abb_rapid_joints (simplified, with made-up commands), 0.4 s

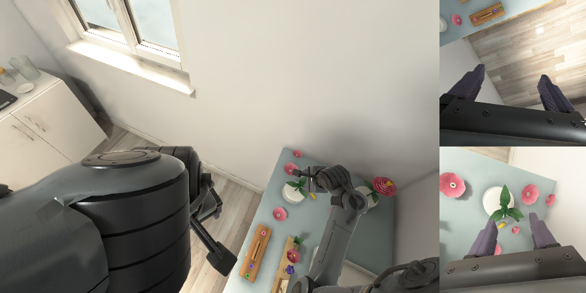R joints -1 -12 63 117 -52 -83 114, 310 -518 1010, 30 -23 -93, 75 -54 38, 57. L joints 152 3 -117 118 -37 44 -148, 319 -33 1363, 0 0 -100, 0 100 0, 94. Torso joints 714. Base. Camera 220 -38 1755, 47 -30 -83, -53 -85 0
T_ROB_R: MoveAbsJ [-0.9,-11.8,62.7,116.6,-51.9,-83.2,114.3], v10, fine, tool0;
T_ROB_R: g_MoveTo 57.0;
T_ROB_L: MoveAbsJ [152.0,2.7,-117.1,118.5,-37.2,43.7,-148.1], v10, fine, tool0;
T_ROB_L: g_MoveTo 94.0;
Set_torso [713.9];
Set_base [0.0,0.0,0.0];

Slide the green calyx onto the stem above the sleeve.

T_ROB_R: MoveAbsJ [-24.3,-0.7,42.7,121.4,-37.9,-67.1,114.3], v300, fine, tool0;
Set_base [-0.1,0.0,0.0];
